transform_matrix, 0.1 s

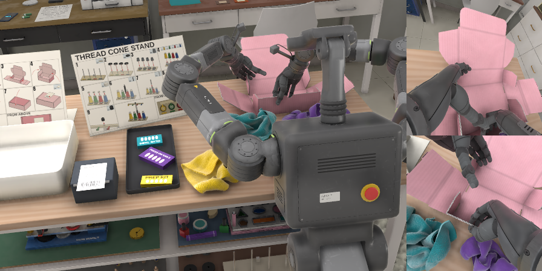R 560 21 49, -40 32 -86, 91 6 -41, 0, tips 18 40 122, 23 52 122, 4 57 123, -12 56 121, -27 58 109. L 689 59 103, -23 -78 -58, -91 -5 42, 96, tips 15 26 115, 21 -119 115, 4 -120 116, -11 -121 113, -28 -116 93. Base. Camera -812 390 856, 83 -5 -56, -10 -99 -5
right matrix: 0.082 0.911 -0.404 0.560 0.945 0.058 0.322 0.021 0.317 -0.409 -0.856 0.049; gripper: 0.000; thumb: 0.018 0.040 0.122; index: 0.023 0.052 0.122; middle: 0.004 0.057 0.123; ring: -0.012 0.056 0.121; little: -0.027 0.058 0.109
left matrix: 0.353 -0.907 -0.228 0.689 -0.625 -0.048 -0.779 0.059 0.696 0.418 -0.584 0.103; gripper: 0.096; thumb: 0.015 0.026 0.115; index: 0.021 -0.119 0.115; middle: 0.004 -0.120 0.116; ring: -0.011 -0.121 0.113; little: -0.028 -0.116 0.093
base: 0.000 0.000 0.000

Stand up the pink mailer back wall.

right matrix: 0.088 0.904 -0.418 0.558 0.947 0.053 0.316 0.021 0.308 -0.424 -0.852 0.040; thumb: 0.020 0.071 0.105; index: 0.020 0.040 0.117; middle: 0.004 0.050 0.121; ring: -0.012 0.053 0.120
left matrix: 0.307 -0.930 -0.202 0.668 -0.632 -0.041 -0.774 0.058 0.712 0.365 -0.600 0.103; thumb: 0.015 0.026 0.114; index: 0.021 -0.120 0.115; ring: -0.015 -0.113 0.116; little: -0.028 -0.118 0.091
